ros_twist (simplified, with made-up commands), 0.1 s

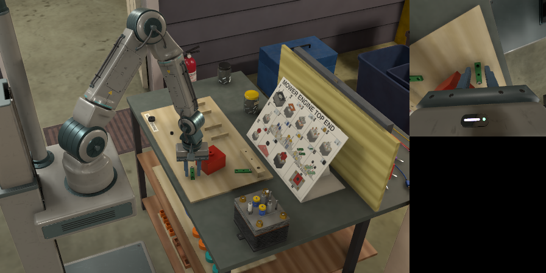R 414 29 747, 0 -1 -100, -95 31 0, 32. Base. Camera -26 -1170 1926, 29 73 -62, 93 -38 0

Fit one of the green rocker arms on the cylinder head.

twist: {linear: {x: 0.000, y: 0.001, z: -0.025}, angular: {x: 0.00, y: 0.00, z: 0.00}}
gripper: {position: 0.032}
cmd_vel: {linear: {x: 0.000, y: 0.000}, angular: {z: 0.00}}
